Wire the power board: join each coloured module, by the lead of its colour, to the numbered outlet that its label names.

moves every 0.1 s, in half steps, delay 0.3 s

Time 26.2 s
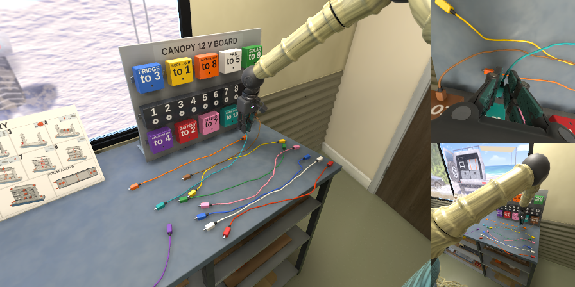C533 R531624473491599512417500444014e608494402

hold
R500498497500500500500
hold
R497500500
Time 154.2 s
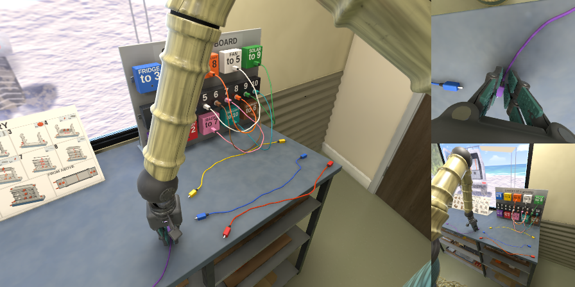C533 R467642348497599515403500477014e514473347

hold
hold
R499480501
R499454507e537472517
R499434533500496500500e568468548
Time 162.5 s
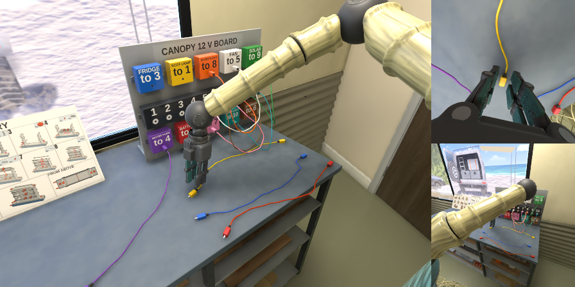C533 R482635395490599487579500439026e590515409

R500524497e494516503
R499512499e496510501
Re501506501
R501504499500500500474
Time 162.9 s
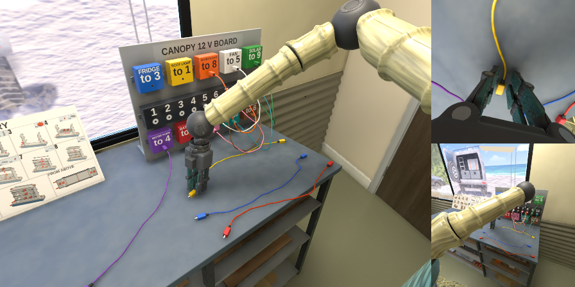C533 R482641395491599487580500440026e588518409

hold
hold
hold
hold
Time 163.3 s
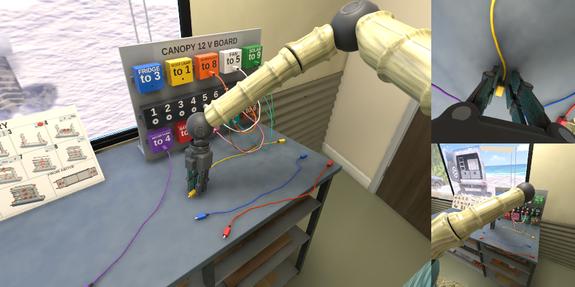C533 R482641394491599487580500440014e589519410

hold
R497478500
R494450497
R486418492
R472402480500502500500e503454489
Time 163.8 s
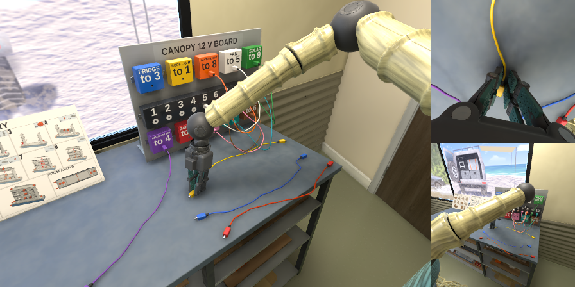C533 R482640395491599487580500440014e589518409

R443410464500506500500e470456485
R418434450500508500500e432464481
R399466440500508500500e404478478
R392492436500510500500e394492477
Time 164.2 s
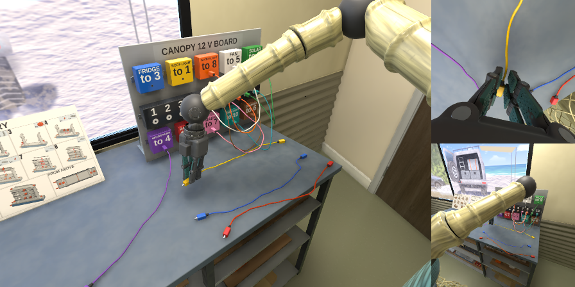C533 R476622391490599488579500438014e588508407

R391508434500510500500e388504474
R392512436499510501500e388508468
R392514436500510503500e392512464
R391514434500510503500e394516460
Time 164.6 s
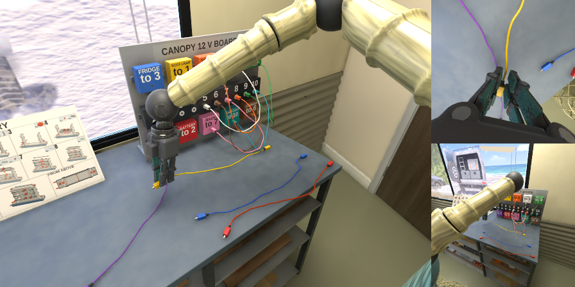C533 R453618377491599488574499433014e565506402

R392514436501510501500e395518455
R392514436501510501500e395520450
R392516436500510503500e399522445
R394516437500510503500e402528443
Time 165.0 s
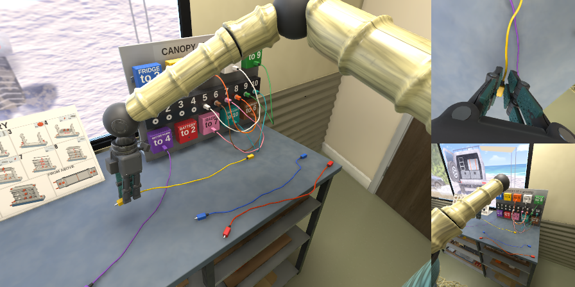C533 R430621363490599489569499428014e541509393

R399518440501510501500e409532441
R405522443501510501500e416534440
R416532451500510503500e423540444
R432542461500508503500e438542452
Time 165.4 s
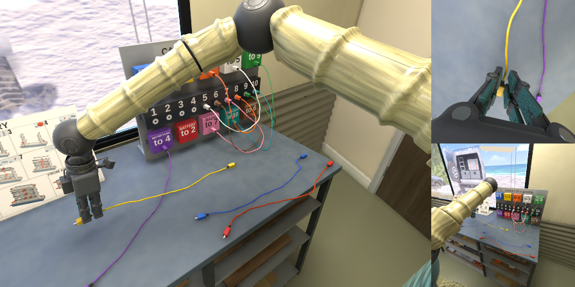C533 R407625349489599490564499423014e520515380

R462554479501506501500e460540469
R486558494501506501500e479540487
R500548503e493528499
R504532504
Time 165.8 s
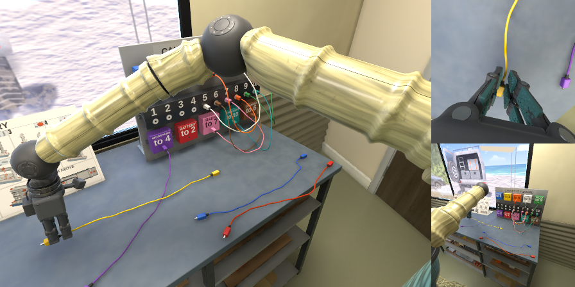C533 R393634340488599491559499419014e506524370

R501516501
hold
hold
hold
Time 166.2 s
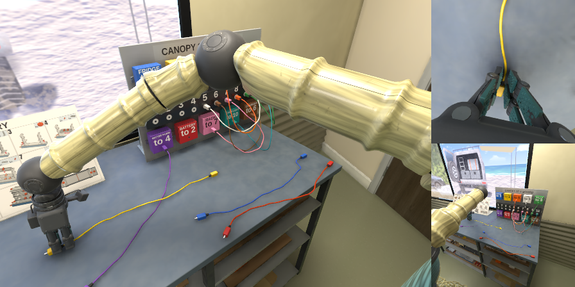C533 R393641340487599491558500418014e505528369

hold
hold
R501498501
hold
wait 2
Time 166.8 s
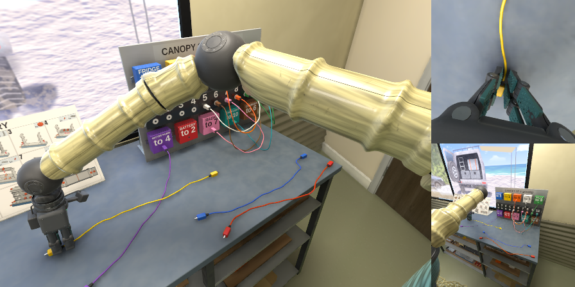C533 R393641341487599491558500418014e505528370

R500500500500500500512
hold
hold
hold
hold
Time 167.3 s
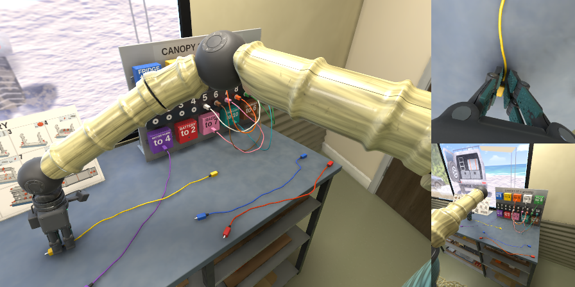C533 R393641341487599491558500418022e505528370

hold
R500478500500510500500
R499452499500522500500
R499422499499536501500e508438494
R501406499499546501500e513422490
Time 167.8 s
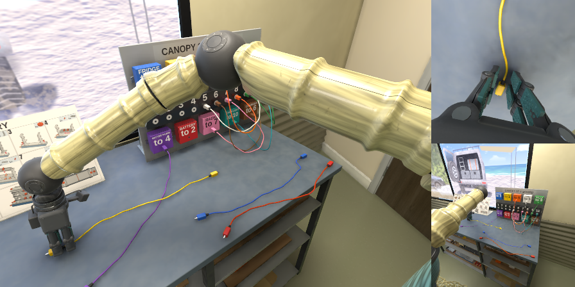C533 R393640341487599491555500417026e505527370

R509400506500552500500e517410486
R520408511499554499500
R545434531499556499500
R571460551500556500500e552422512
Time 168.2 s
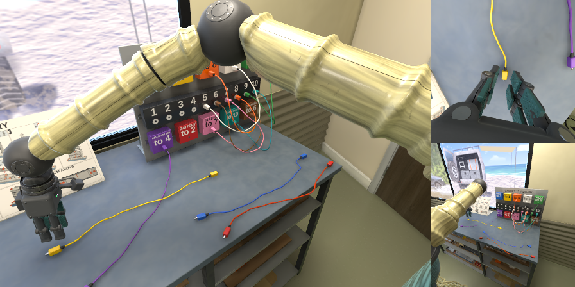C533 R394621341484599496526500403026e508510367

R585476562499556501500
R591480565497554500500
R591480562499554499500
R589480560499556499500e557436503
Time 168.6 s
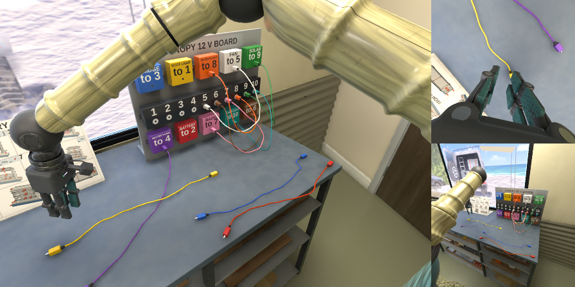C533 R407611351484599503484500401026e519492369

R589482563499556499500e557442503
R592484566499556499500e554444500
R592482566499556499500e552446495
R592480563500554497500e549450493
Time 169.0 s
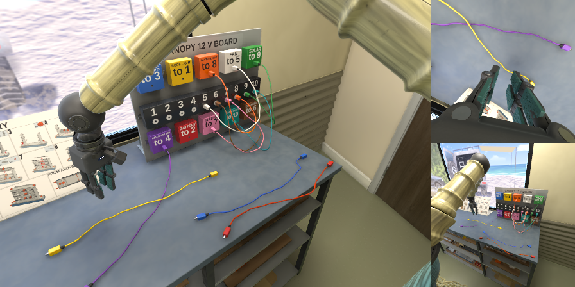C533 R427607365486599508445499416026e531478370

R591480562500554497500e548452491
R589482563499556499500e547456490
R591484565499556499500e545460491
R591482565500556497500e545464491
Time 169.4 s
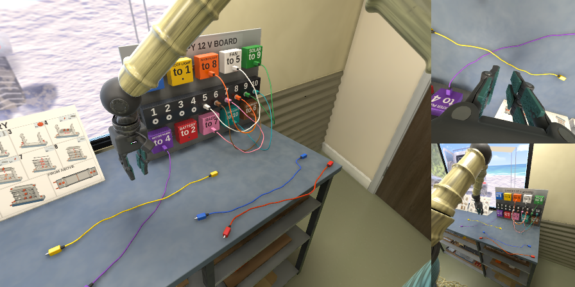C533 R447603379491599513416499446026e543466368

R591482565501556499500e542466491
R589484563501554499500
R584490558499554499500
R575500552499554499500
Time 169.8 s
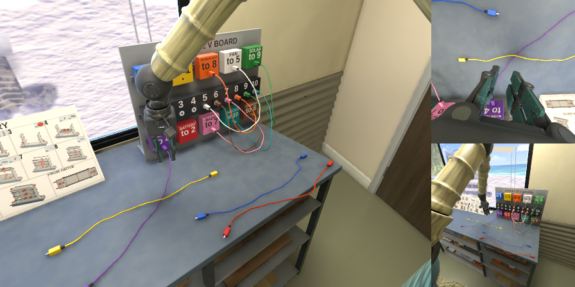C533 R467599393497599515401499485026e554458367

R564514546501552499500e504494496
R553526538501550499500
R541540529499550499500
R533552524499548499500
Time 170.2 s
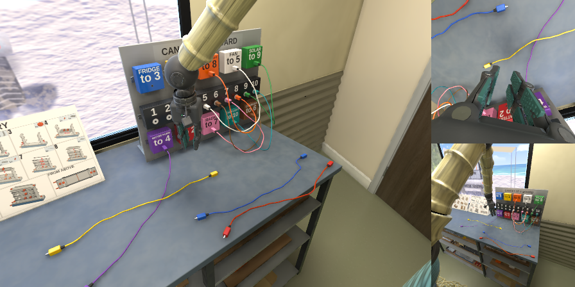C533 R483599405503599515403499525026e559454365

R523564517501546499500
R516570510501546499500e446536503
R509578503500546500500e445546510
R503582500500544500500e442550510
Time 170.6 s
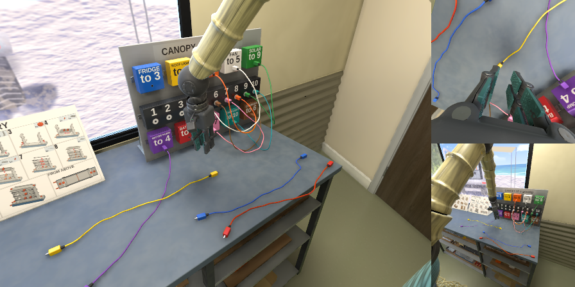C533 R491610410509599512419500559026e551458366

R501576501500538500500
R499562499500530500500
R500534497501516501500
R501512499501506501500
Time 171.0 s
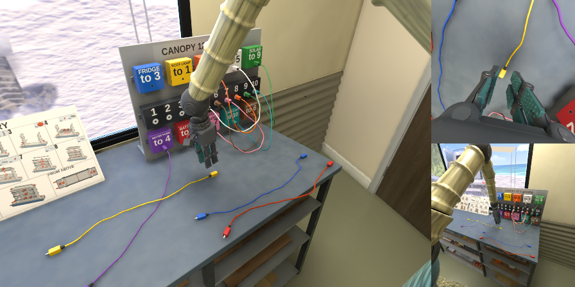C533 R492627411513599509442501581026e540469368

hold
hold
hold
hold
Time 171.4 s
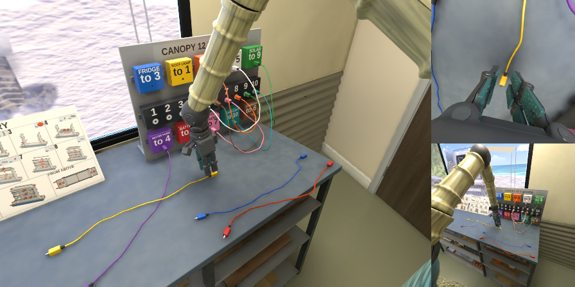C533 R492631411513599508449500586026e536472369

R499498499
hold
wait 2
R499516501500498500500
R500532506
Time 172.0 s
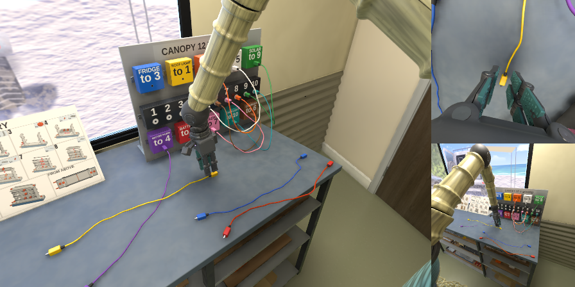C533 R492631411513599508449500586026e536472369

R500540506
R499536504500498500500
R499528501
R500522500e493518510
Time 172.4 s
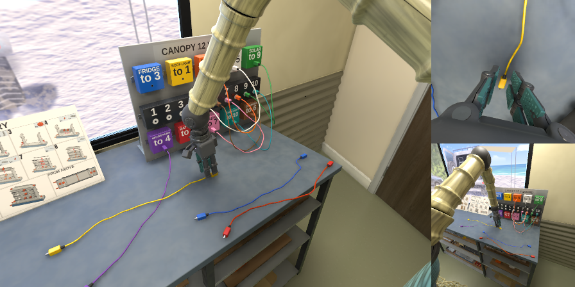C533 R492637411513599508448500585026e534476370

R500512500
hold
R501504499
R501504499500500500474
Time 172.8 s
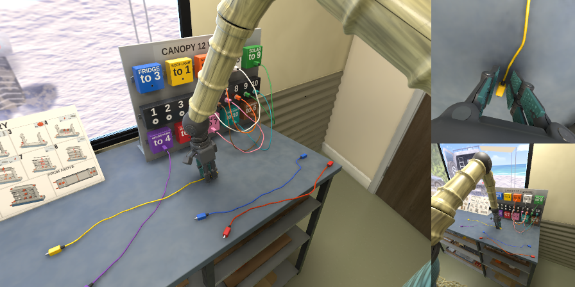C533 R492641412513599508447500585026e532480372

hold
hold
hold
hold
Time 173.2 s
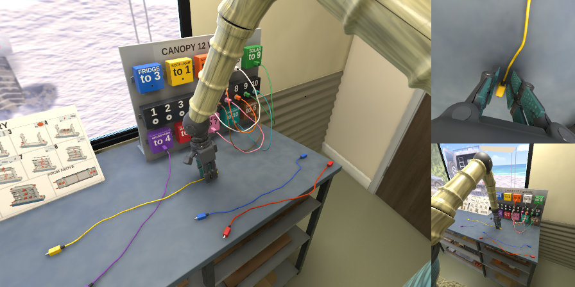C533 R492641412513599508447500585015e533480372

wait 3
R500482500501490499500
R499458501501478499500
R497430500500464500500
R499410499500454500500e564440495
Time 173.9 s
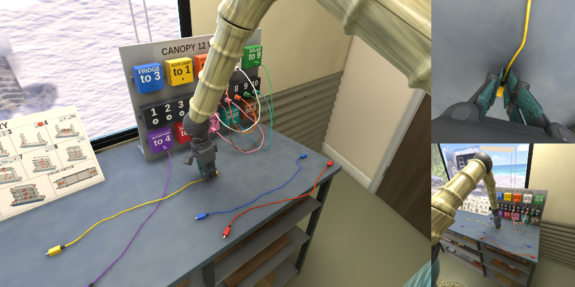C533 R492641412513599508446500584014e533479372

R497402500500448500500e576438497
R493402501500446500500e579444500
R487406501500444500500e578454501
R482410502500444500500e574464505
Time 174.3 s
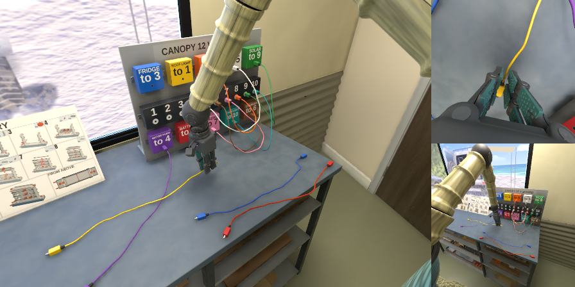C533 R492626412510599512424500565014e545467370

R475418503501446499500e568478511
R465426507501446499500e559490517
R452442509500444500500e543506522
R438454512500444500500e524518527
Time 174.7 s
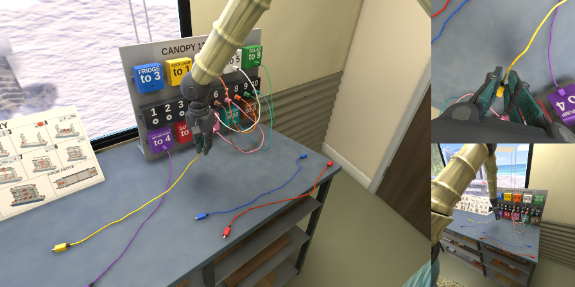C533 R488606412504599515404500529014e561458371

R422474516500446500500e500536534
R412490520500446500500e482548538
R412500526500448500500e476556538
R422504533501452501500e479558538
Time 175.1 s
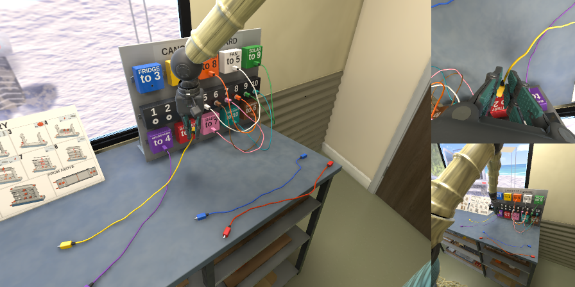C533 R477594414498599516401500487014e566462376

R442508536501462501500e485554533
R461508531501470501500e490544527
R479506519501482501500
R492502506
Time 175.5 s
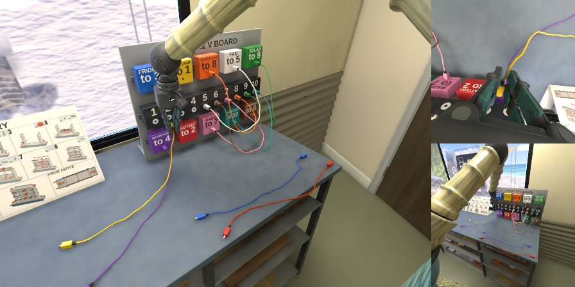C533 R459594420493599513413500452014e561474384

hold
hold
R500500500
hold
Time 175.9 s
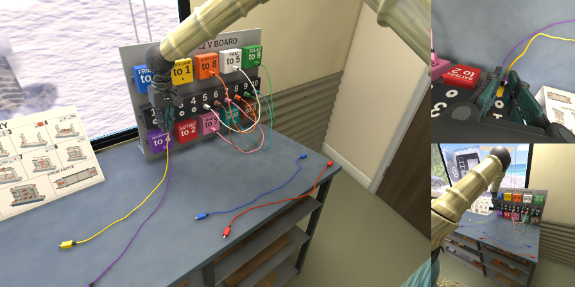C533 R455595424491599513418500442014e561478386

hold
hold
R487500504
R477504511
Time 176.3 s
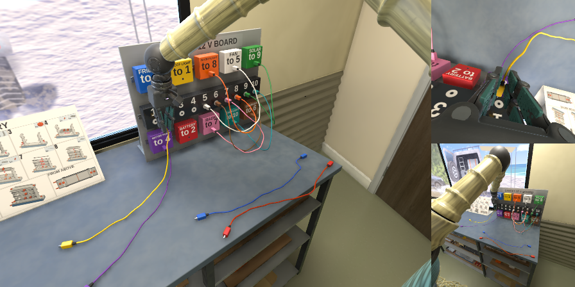C533 R455595424491599513418500442014e561478386

R475506514
R479504516501500501500
R485498516503500503500
R489498514503500503500
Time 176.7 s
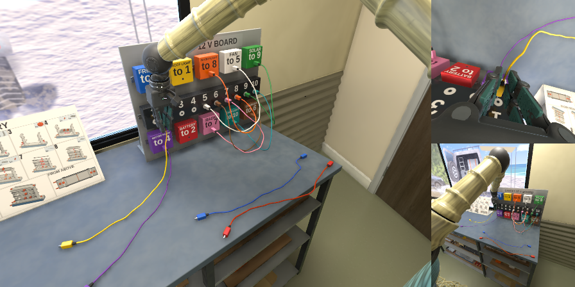C533 R452595425491599512418500442014e557480387

R489500517
R486500523506500503500
R485502527
R482502530
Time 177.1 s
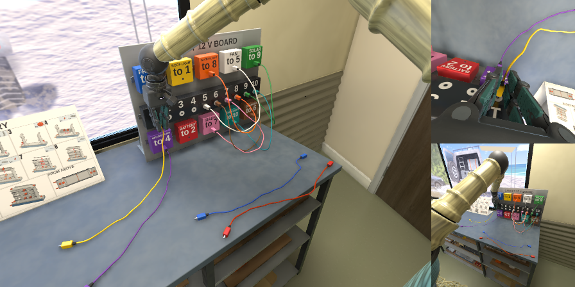C533 R449595428490599513418500442014e555482387

R482502530e497512506
Re501506504
hold
hold
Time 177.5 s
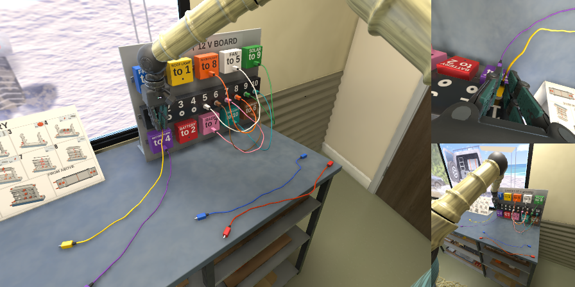C533 R448595429491599513419500442014e554484387

R494500511503500503500
R501500499501500501500
R501500496
R501498496500500500500
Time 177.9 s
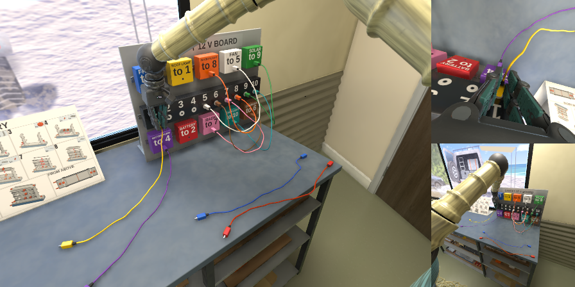C533 R448595429491599513419500442014e555484388

hold
hold
R501498496500500500512
hold
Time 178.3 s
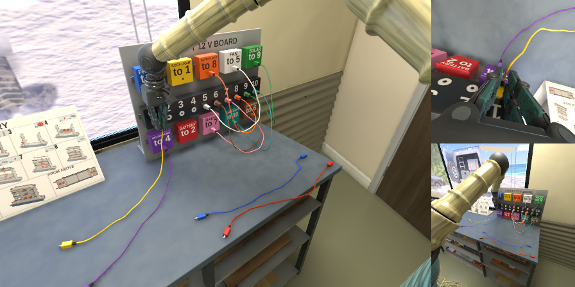C533 R448595429491599513419500442014e555482387

hold
hold
hold
hold
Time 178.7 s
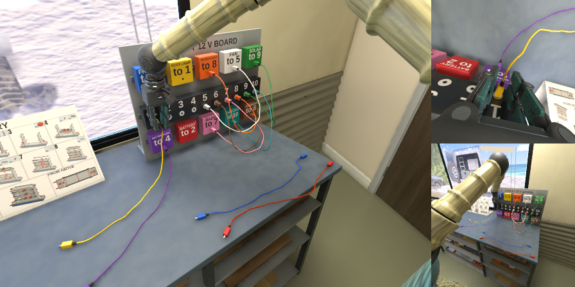C533 R449595429491599513419500442026e555482387

hold
R506478489500490500500
R514456477500478500500
R531436455500464500500e561464501
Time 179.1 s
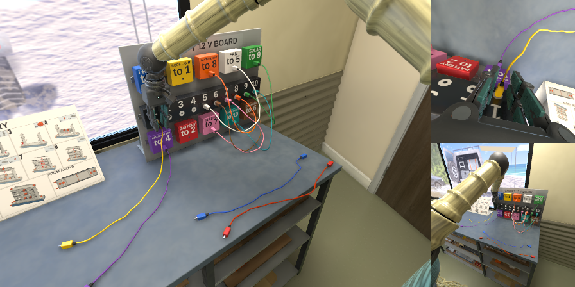C533 R449595429491599513419500442026e555482387

R546432436501452499500e582460502
R558440419500446500500e592460501
R563456411499444499500e595470504
R566476411499444499500e591484508
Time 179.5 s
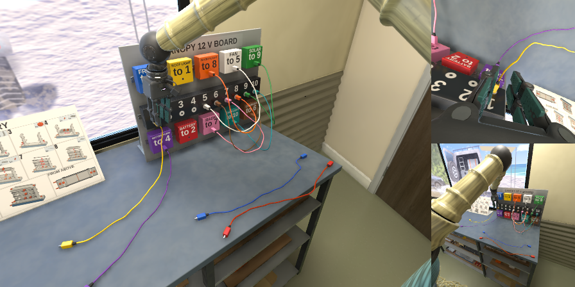C533 R455583420488599511436500423026e568475387

R567496412499442499500e584498512
R569514413499442499500e576510517
R570530415500442497500e571518519
R570546418499442499500e562526522
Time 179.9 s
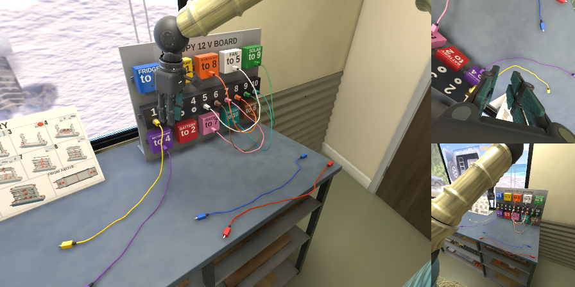C533 R469577401484599505473501404026e587470388

R570560418499444499500e552534524
R572570419499444499500e544538524
R572574422499444499500e538540524
R567576426499444499500e527542524
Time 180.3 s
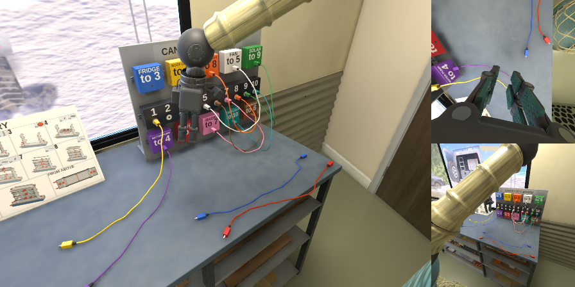C533 R484586383484599498515501401026e601475392

R563580430499444499500e516544524
R553584437500446500500e504546524
R545586449500448500500e493548524
R537588460501450499500e479550524
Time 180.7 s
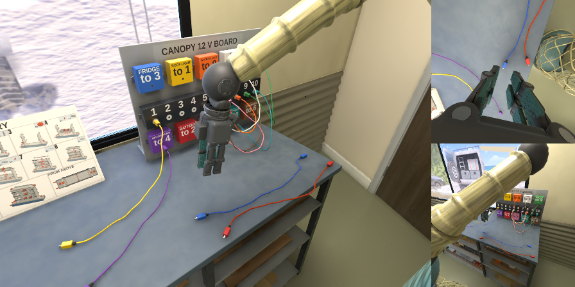C533 R499603367487599492555500416026e607483397

R528590469501454499500e470550524
R517582480499460499500e466546520
R507568490499468499500e469540517
R503540497500482500500
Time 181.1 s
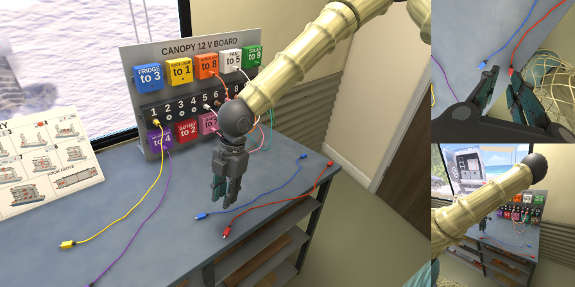C533 R507622358491599488582500442026e603494402

R501514499
R501500499500498500500
hold
hold
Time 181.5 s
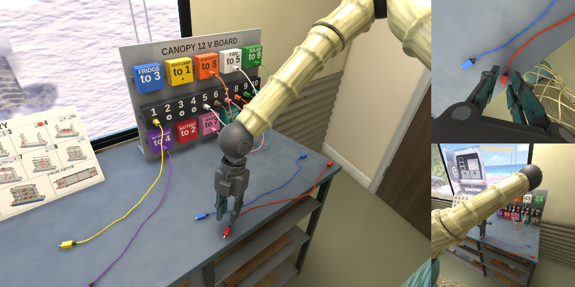C533 R509631357493599486590500455026e599499404

hold
hold
R504516499501498501500
R508532497500496500500
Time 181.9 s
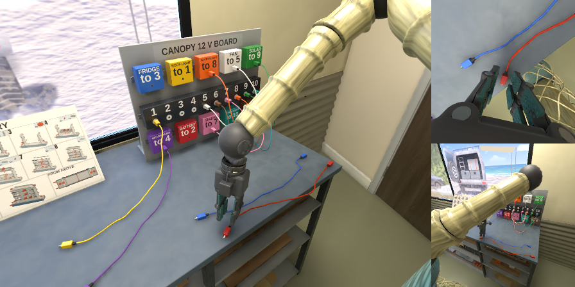C533 R509631357493599485590500456026e599499404

R506536497
R503532500500498500500
R501528499e489518506
R501522499e490516504
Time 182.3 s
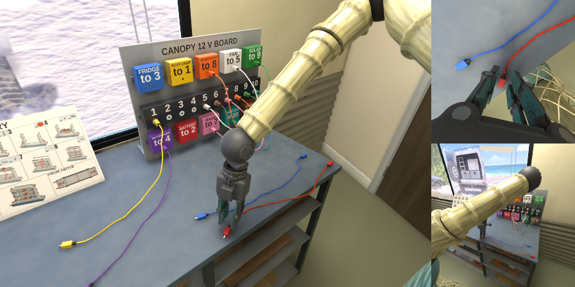C533 R510637357494599485591500458026e596502405

R500512500e494508503
Re499504501
hold
R501504499500500500474
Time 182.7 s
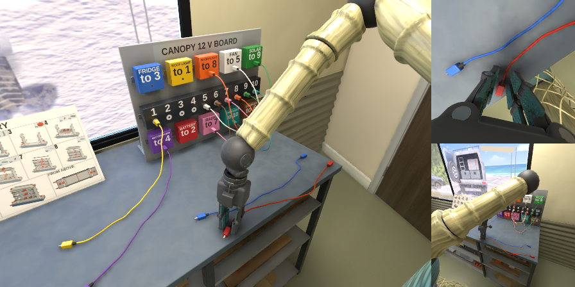C533 R510641357494599485591500458026e594504406

hold
hold
hold
hold
